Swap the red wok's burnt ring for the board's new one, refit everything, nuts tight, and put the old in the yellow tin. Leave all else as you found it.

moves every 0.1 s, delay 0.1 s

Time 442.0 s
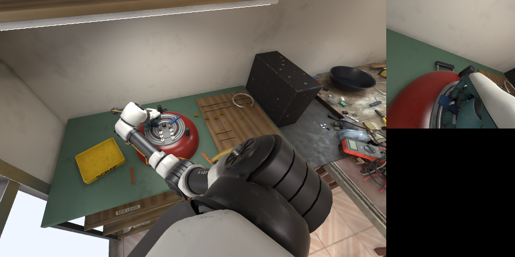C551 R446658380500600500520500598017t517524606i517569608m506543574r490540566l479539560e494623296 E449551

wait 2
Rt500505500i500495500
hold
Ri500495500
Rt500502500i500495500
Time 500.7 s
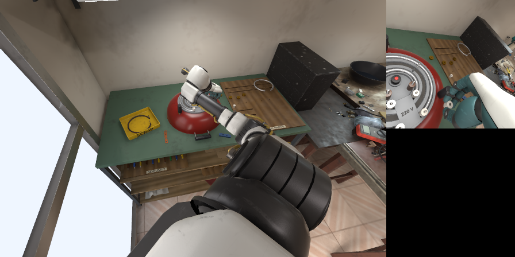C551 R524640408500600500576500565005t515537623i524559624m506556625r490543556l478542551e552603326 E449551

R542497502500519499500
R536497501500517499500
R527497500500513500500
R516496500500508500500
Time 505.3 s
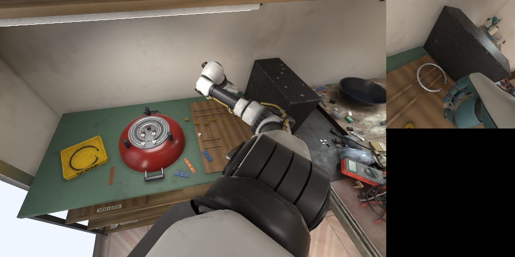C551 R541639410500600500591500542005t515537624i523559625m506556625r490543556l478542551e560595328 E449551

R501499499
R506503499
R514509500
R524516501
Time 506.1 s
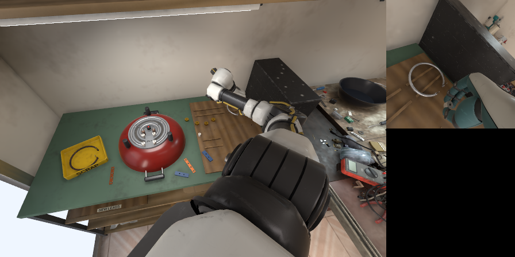C551 R554649411500600500591500542005t515537623i523559625m506556625r490543556l478542551e567591327 E449551

R535524501t500515494i499492497m500492496
R524520500t500516494m500491496
R511515500
R503508499
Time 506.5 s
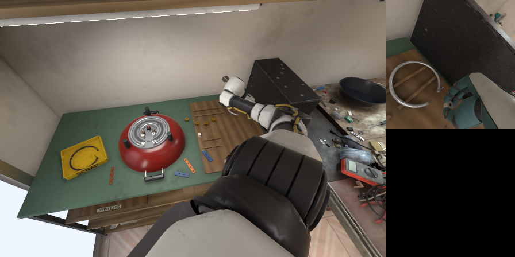C551 R569661412500600500591500542005t515538623i523559624m506557625r490543556l478542551e568593324 E449551

R500502498t500510497i499495499m500494497
hold
hold
Rt500511496
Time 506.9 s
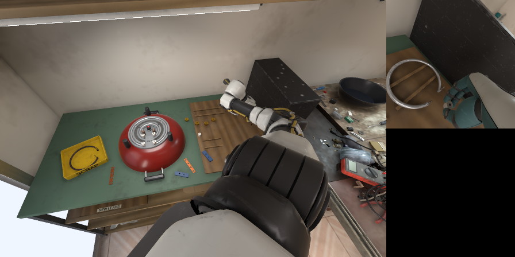C551 R569663412500600500591500542006t515537624i523559625m506557625r490543556l478542551e567594324 E449551

hold
hold
R499497499
hold
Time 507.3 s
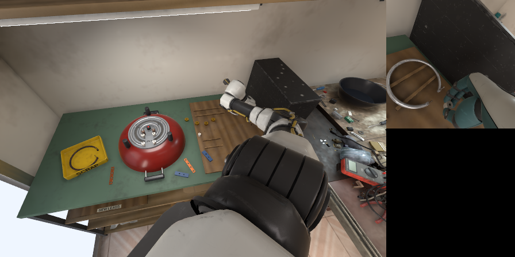C551 R569663412500600500591500542006t515537624i523559625m507557625r490543556l478542551e567594324 E449551

R499497499
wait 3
R496499505500500499500
R493500511500500497500
R490502515499500497500
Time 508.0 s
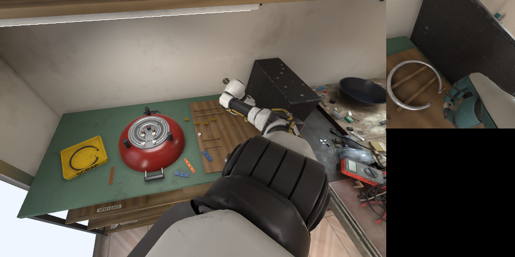C551 R568663415501600500591499542006t515537624i523559625m507557625r490543556l478542551e562597325 E449551

R490503514499500497500t500513496i499494498m499493497
R493504509499500497500t501514495i499493498m499492496
R496506504t501516494i499492497m499491496
R499507500t500513495i499494497m500492496
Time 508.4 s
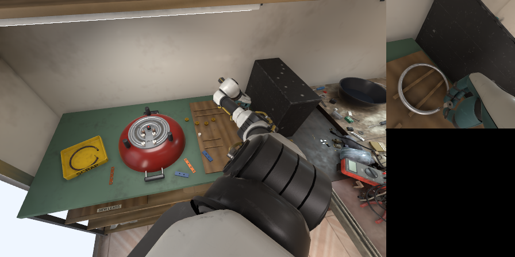C551 R566665419505600498591497542005t515538624i523558625m506556625r490543556l478542551e548602328 E449551

R500507498t500510496i499495498m500494497
R500503497
hold
hold
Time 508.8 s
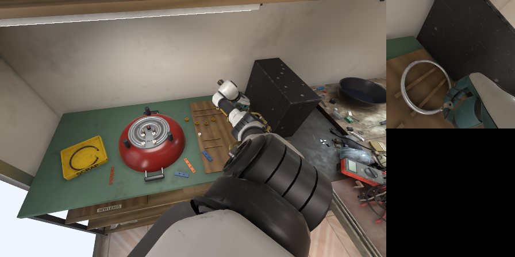C551 R566668419505600498591496542005t515537623i523559625m506556625r490543556l478542551e546602329 E449551

R500502499
R500507499
R499509498
R500508498502500500500
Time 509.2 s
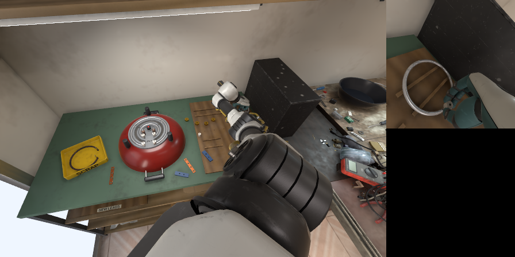C551 R566671420505600498591496542005t515537623i523558625m506556625r490543556l478542551e542603330 E449551

R500504497508500501500
R501499495513500502500
R501496493516500501500
R500496494516500500500
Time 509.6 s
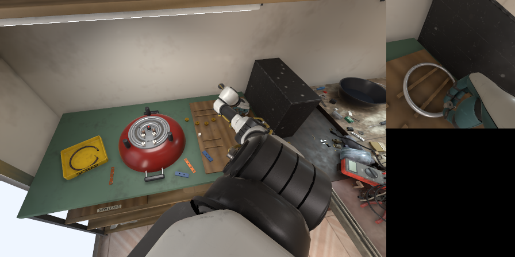C551 R566672419503599513591491541005t515537623i523558625m506556625r490543556l478542551e553605323 E449551

R498497495514499499500
R498495497511499499500
R499492499506500500500
R500487501500500502500
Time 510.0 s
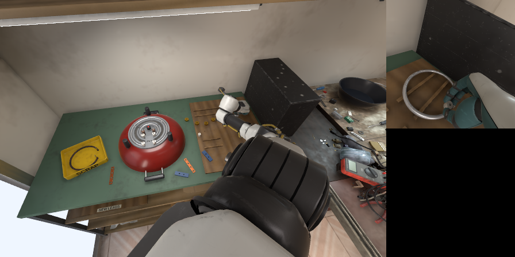C551 R565671419504596529590484540005t515537623i523558625m506556625r490543556l478542551e560606319 E449551

R500483501495500503500
R500479501493500502500
R500477500494500501500
R500475500
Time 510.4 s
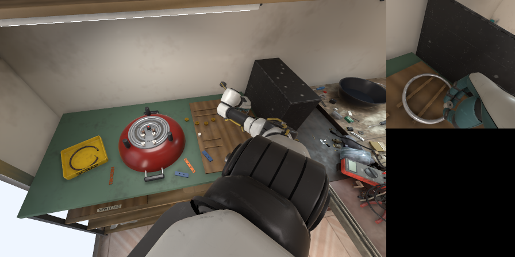C551 R566665419501597522591490541005t515537623i523558625m506556625r490543556l478542551e563602321 E449551

R499473499
R498474499499500500500
R495481499
R489488499499499500500
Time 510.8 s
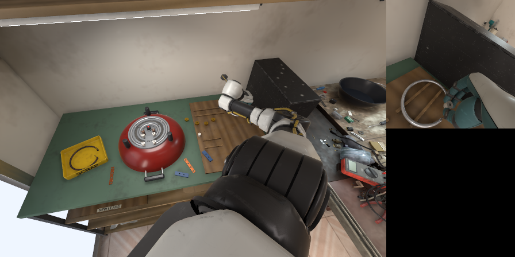C551 R565655420501598520591491541005t515537623i523558625m506556625r490543556l478542551e569592324 E449551

R479494499499499500500
R468496500499498500500
R458496500499498500500
R453496500499498500500
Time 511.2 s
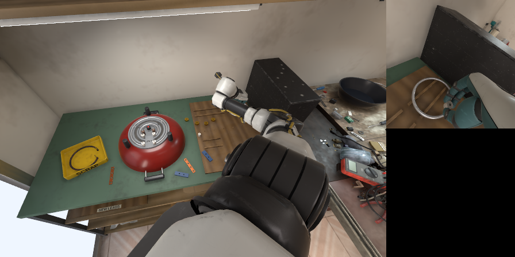C551 R554653420501598519590491543005t515537623i523558625m506556625r490543556l478542551e562598324 E449551

R451496500499498500500
R451496500498498500500
R452496500498497500500
R452496500499497500500
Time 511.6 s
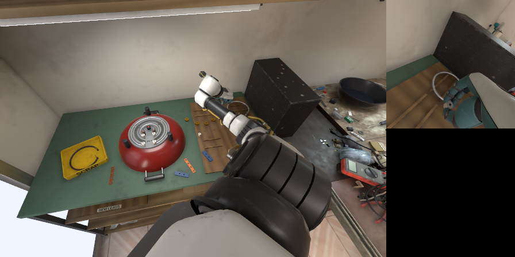C551 R534652420500599516588492546005t515537623i523558625m506556625r490543556l478542551e545607325 E449551

R452497500499498500500
R451496500499498500500
R452496501499497500500
R452496500499497500500
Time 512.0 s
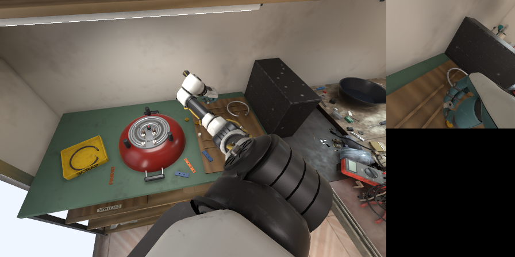C551 R515652420499599514587493550005t515537623i523558625m506556625r490543556l478542551e526610326 E449551

R452496500499498500500
R452494499499498500500
R453490496499497500500
R455485492499497500500
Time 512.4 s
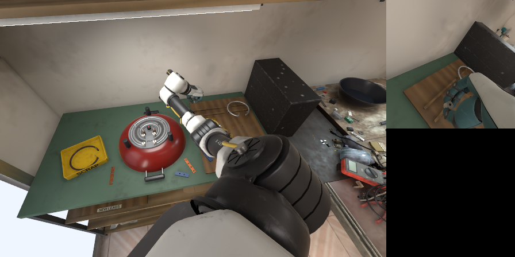C551 R495650420499599513585494553005t515537623i523558625m506556625r490543556l478542551e508607326 E449551

R461478486499497501500
R467471481499498501500
R471466478498498500500
R473466477498498500500i499494498m500493497
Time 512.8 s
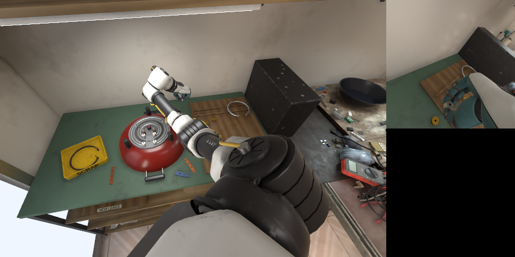C551 R481640413498599511583495556005t515537623i523558625m506556625r490543556l478542551e500606324 E449551

R471469476498497500500t501513496
R468474474498497500500t501515495i498493498m500492496
R464481474499497500500t501513496
R461487474499498501500t500510497i499495498m500494497
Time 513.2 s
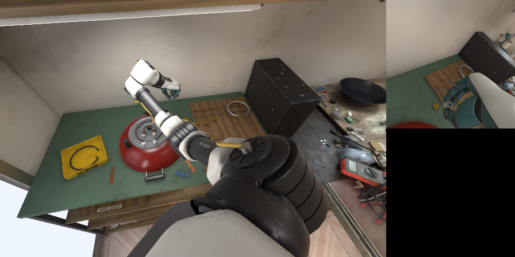C551 R468629404498600509581497559005t515537624i523559625m506556625r490543556l478542551e492606320 E449551

R460493473498498500500
R460495474498498500500
R461497476499497500500
R465496479499498501500
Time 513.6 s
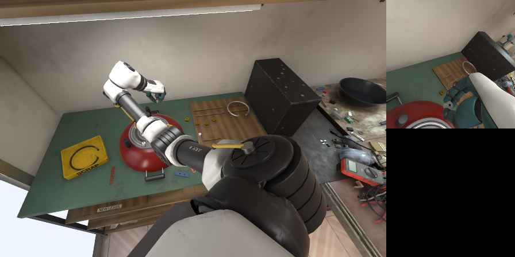C551 R452628394498600506579498562006t515536624i523558625m507556624r490543556l478542551e481604314 E449551

R474497483499498501500
R483497488
R492498493
hold
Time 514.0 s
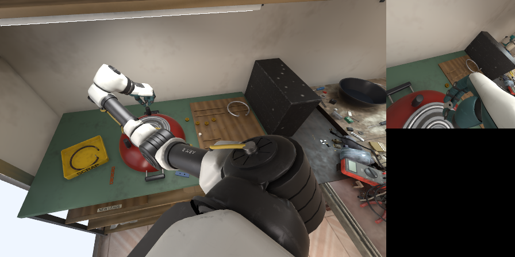C551 R444627389497600505578499563006t515536624i523558625m507556624r490543556l478542551e476602311 E449551

R500499498
hold
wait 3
R501499498
hold
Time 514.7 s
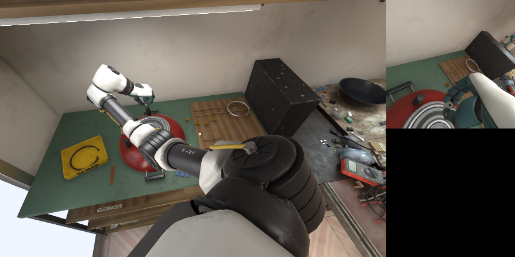C551 R444628389497600505578499563006t515536624i523558625m507556624r490543556l478542551e476602311 E449551

hold
hold
R508500501
R518502504
R532506508
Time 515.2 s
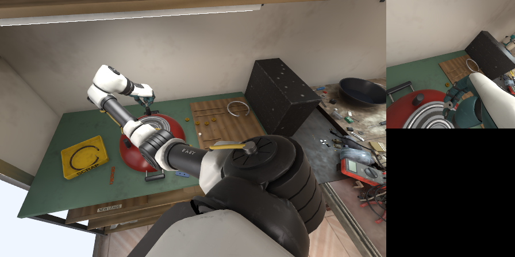C551 R446628389497600505578499563006t515536624i523558625m507556624r490543556l478542551e478604311 E449551

R542508511500501500500
R549511513
R550511514500501499500
R550514514500501499500
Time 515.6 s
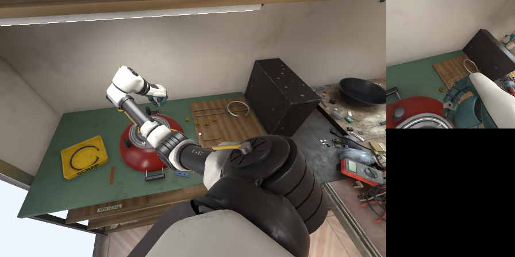C551 R463633394497600505578499562006t515536624i523558625m507556624r490543556l478542551e492611315 E449551

R548517514499502500500t501512496i499496499
R546524514
R542528515500502500500
R540533514500502499500
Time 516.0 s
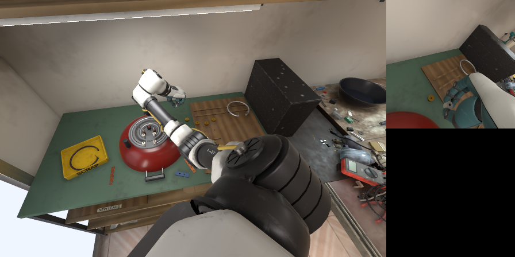C551 R480640400497600504579500561006t515537624i523559625m507556624r490543556l478542551e505614318 E449551

R540533513500502499500
R544528510500503499500i499494498
R548520508500503500500
R552511504499503500500t500511496i499495498
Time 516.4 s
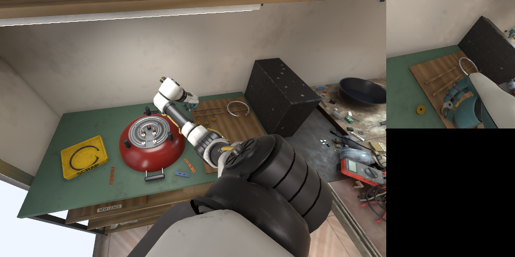C551 R499654406498600504582499558006t515537624i523559625m507556624r490543556l478542551e522615320 E449551

R554505501499503500500
R556501500500503500500
R555500500500503499500
R555500500499504499500
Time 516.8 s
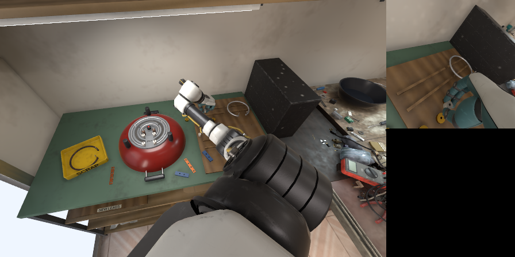C551 R521658408498600503584500554005t515537624i523559625m507556624r490543556l478542551e542612321 E449551

R555500500499504499500
R555500500499503500500
R555501500499503500500
R555501500499503499500
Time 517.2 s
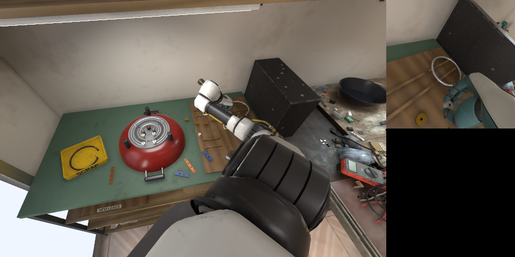C551 R543659409499600501586500550005t515537624i523559625m507556624r490543556l478542551e561601322 E449551

R554500500499504499500
R549499500
R541500500500503499500t500512495
R528504500t500511496
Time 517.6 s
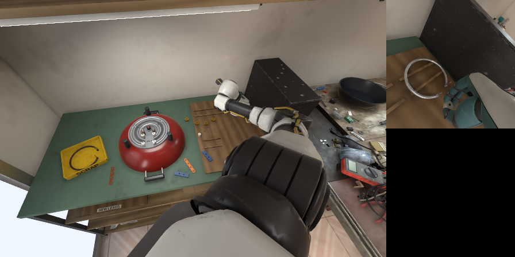C551 R564660409500600500588500547005t515537624i523559625m507556624r490543556l478542551e573588324 E449551

R515507499499502500500
R505505498
hold
hold
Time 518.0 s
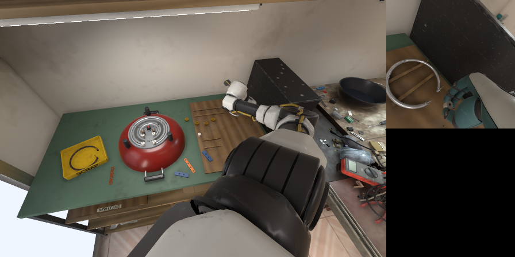C551 R570662409500600500590500544005t515537623i523559625m507556624r490543556l478542551e572589323 E449551

hold
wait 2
R499498499
hold
hold
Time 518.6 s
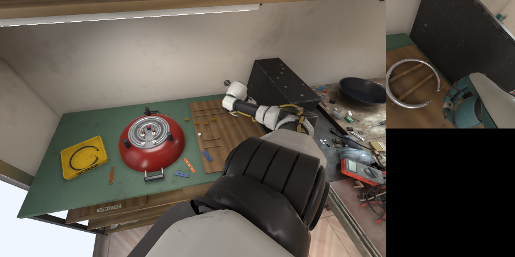C551 R570662409500600500590500544005t515537623i523559625m507556624r490543556l478542551e572589323 E449551

hold
R497498504501500499500
R494499508501500498500
R492499511501500498500
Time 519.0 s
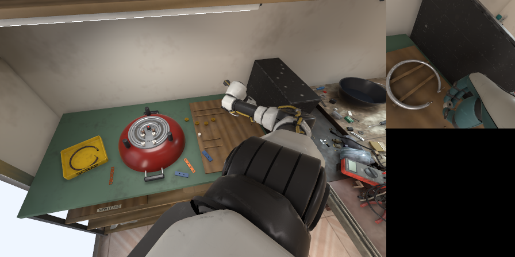C551 R569663411501600500590499544005t515537623i523559625m507556624r490543556l478542551e569593323 E449551

R491500511501500497500
R492500511
R493500509500500498500
R496498505
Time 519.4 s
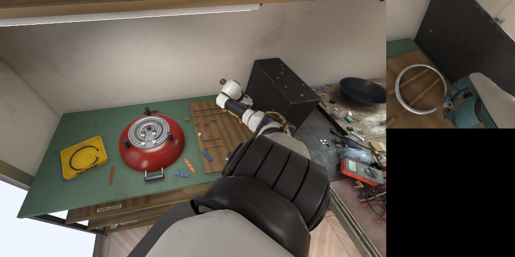C551 R566663416504600501589496544005t515537623i523559625m507556624r490543556l478542551e559600325 E449551

hold
hold
R500498498
hold
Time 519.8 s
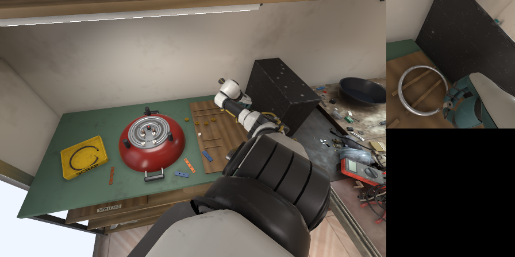C551 R566663417504600501589496545005t515537623i523559625m507556624r490543556l478542551e557600325 E449551

R500499498
R500501498
R501503498
R500504498
R500504498
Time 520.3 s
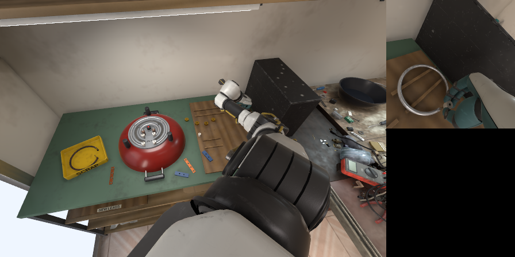C551 R566665417504600501589496545005t515537623i523559625m507556624r490543556l478542551e556601325 E449551

R499504498
R499503498
R499503499
R500502499
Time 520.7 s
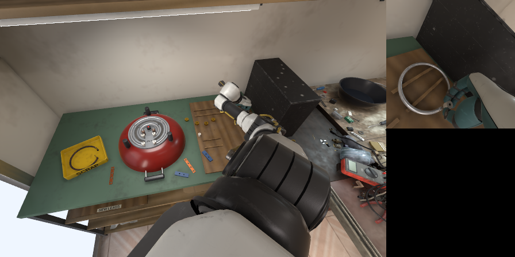C551 R566667416504600501589496545005t515537623i523559625m507556624r490543556l478542551e555602325 E449551

hold
Rt499510497
hold
hold
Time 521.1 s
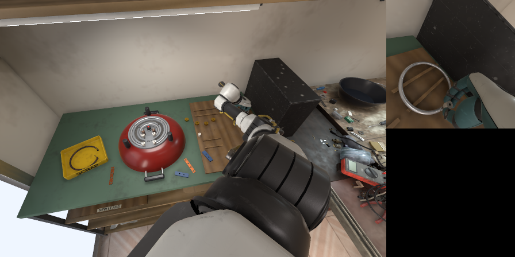C551 R566668417504600501589496545006t515537624i523559625m507556624r490543556l478542551e554603325 E449551

R500502498
R500506498
R499509498
R498508499
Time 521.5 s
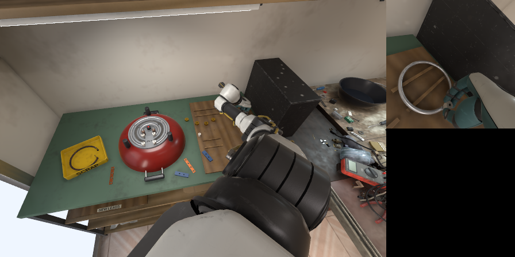C551 R566670416504600501589496544006t515537624i523558625m507556624r490543556l478542551e552604325 E449551

R499505499
hold
hold
hold
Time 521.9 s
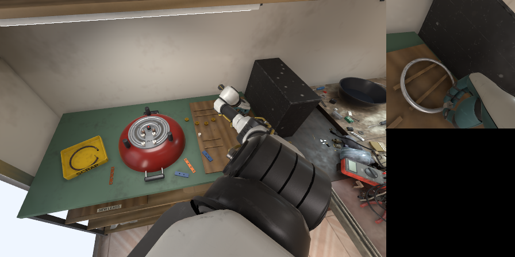C551 R566673417504600501589496545006t515537624i523558625m507556624r490543556l478542551e550605325 E449551

Rt500506499i500498500m500497499
Rt500501500i500499500m500499500
Rt500498500i500502500m500502500
Rt500497500i500504500m500503500
